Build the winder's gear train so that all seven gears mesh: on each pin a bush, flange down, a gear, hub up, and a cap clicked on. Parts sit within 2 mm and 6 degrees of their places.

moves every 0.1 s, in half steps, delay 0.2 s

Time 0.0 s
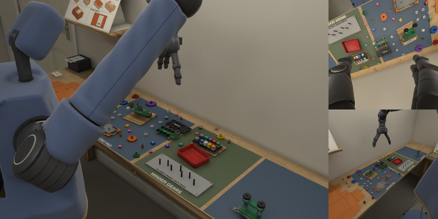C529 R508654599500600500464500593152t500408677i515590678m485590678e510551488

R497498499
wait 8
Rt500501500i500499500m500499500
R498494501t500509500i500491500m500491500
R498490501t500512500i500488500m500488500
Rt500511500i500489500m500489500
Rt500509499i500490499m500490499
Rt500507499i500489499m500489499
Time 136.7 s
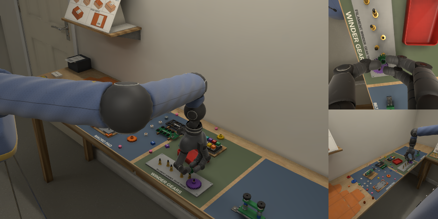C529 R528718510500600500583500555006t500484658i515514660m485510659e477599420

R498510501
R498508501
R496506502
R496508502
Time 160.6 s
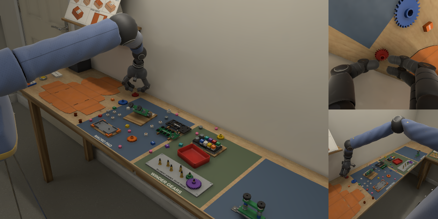C529 R460723695487595527402483514018t500479659i515520660m485519660e459598569

hold
hold
hold
hold
hold
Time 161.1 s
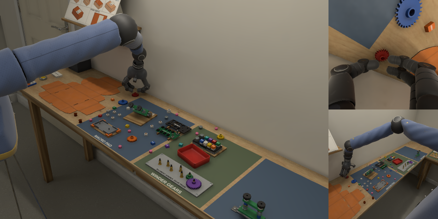C529 R460723695487595528402483514018t500479659i515520660m485519660e459598568

hold
R497506499500498500500t500502499i500499499m500499499
R498514501t500503499i500498499m500498499
R498516501t500506500i500495500m500495500
R500512500
R499508498i500496501m500496501
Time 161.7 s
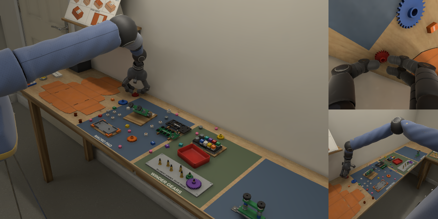C529 R460726695487595528402483513013t500482658i515518660m485517660e459600569

Rt500503500i500495500m500495500
R497498499t500498500i500501500m500495500
Ri500501500m500495500
Rm500495500
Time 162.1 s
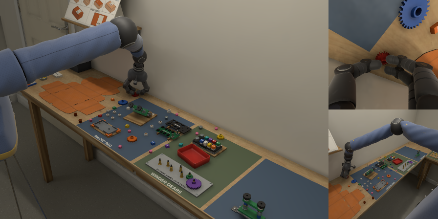C529 R460727695487595528402483513006t500484659i515515660m485511660e459600569

Rt500502499i500497499m500500499
Rt500504499i500496499m500500499
Rt500503499i500497499m500502499
Rm500501500
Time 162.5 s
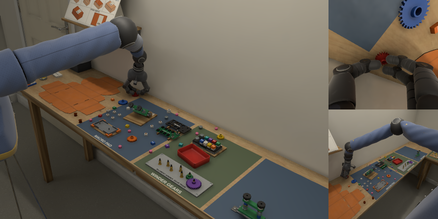C529 R460727695487595528402483513005t500484658i515515660m485509660e459600569

R497496499
R497488499
R497480499
R500482500
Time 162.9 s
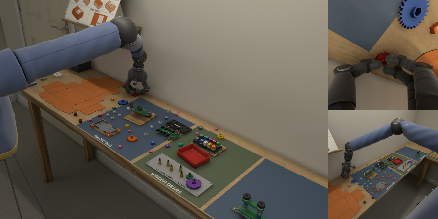C529 R460726695487595528402483513005t500485658i515515660m485510659e459600569

R500490500
hold
hold
R506480486
R517462471
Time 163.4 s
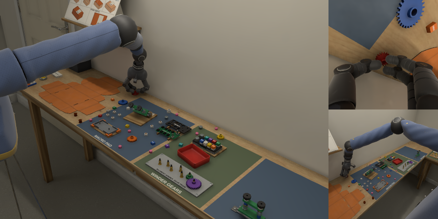C529 R460724695487595528402483513005t500485658i515515660m485510659e459599569

R530446454e525460456
R534444438e531454442
R541438421e538448425
R543438407e542450414
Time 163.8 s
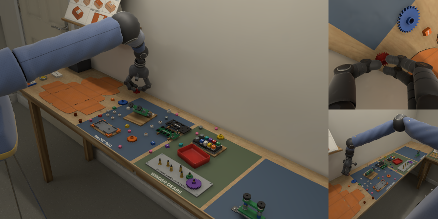C529 R465717688487595528402483513005t500485658i515515660m485510659e465590559

R545442397e542454405
R542448392e539456400
R540458388i500497499e536462397
R537464386m500499500e531466397
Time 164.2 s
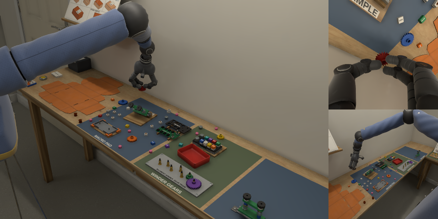C529 R474705668488595528402483513005t500485658i515515660m485510659e474579538

R535474382e529474396
R534480380e524476396
R531486379496498502500e520480401
R530490380495498503500e514484408
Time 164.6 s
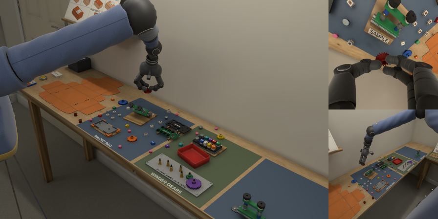C529 R483698644488595528402483513005t500485658i515514660m485509659e480571515

R530494380491498504500e511486414
R527498379489498505500e507488420
R527504379489498505500e505490424
R527508379489496505500e509508420
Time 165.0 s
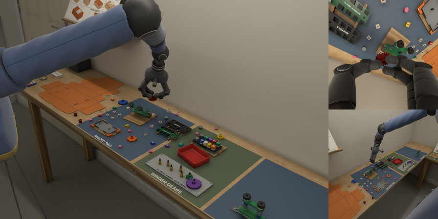C529 R489696618485596525402482513004t500485658i515514660m485509659e482567494

R527508379490492503500e513524418
R526512377490486503500e513532418
R524516378492478502500e507528425
R525518380492474502500e506532428
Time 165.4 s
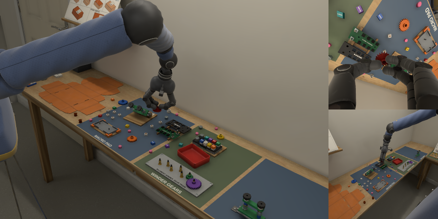C529 R495698592482597519402480510004t500485658i515514660m485509659e484570475

R526518382494470501500e504532431
R528520381494468501500e503534434
R527524379496466500500e501536435
R528526381496464502500e501546430
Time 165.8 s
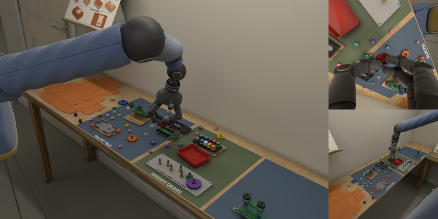C529 R501702566478597512403479491004t500485658i515514660m485509659e484575458

R530526382498462501500e496538435
R533526383503462501500e490520440
R535526386504462500500e488512444
R536524393505464497500e489532438
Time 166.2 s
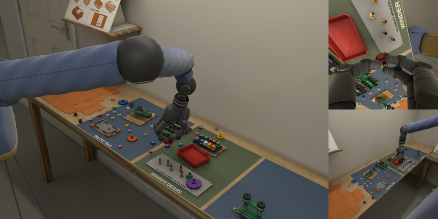C529 R508708541476597506408479466004t500485658i515514660m485509659e482582443

R535520409505468497500e491536446
R532518426505474497500e493520468
R524520454504482498500e498512487
R513520476
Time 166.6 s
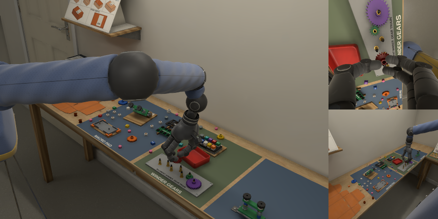C529 R516714519475597505419482444004t500485658i515514660m485509659e480586431

R504514491499496498500t500502500
hold
hold
hold
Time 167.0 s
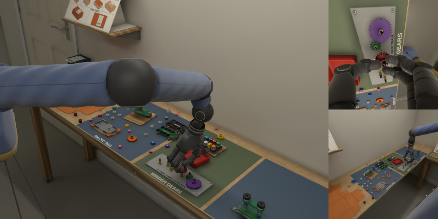C529 R519718514475597504423483438004t500485658i515514660m485509659e480588430

hold
hold
R496496502
R496494502
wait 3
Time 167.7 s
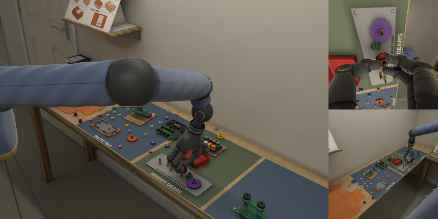C529 R518717514475597504423483438004t500485659i515515661m485509659e480587430

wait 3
R500496500500502500500
R501494497500504500500
R499496498500504500500
R498500501
R496508502
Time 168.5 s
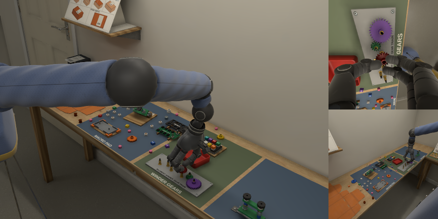C529 R519717514475597505422483440004t500485659i515515661m485509659e479588429

R498512501
R498510501
R498508501
R496508500
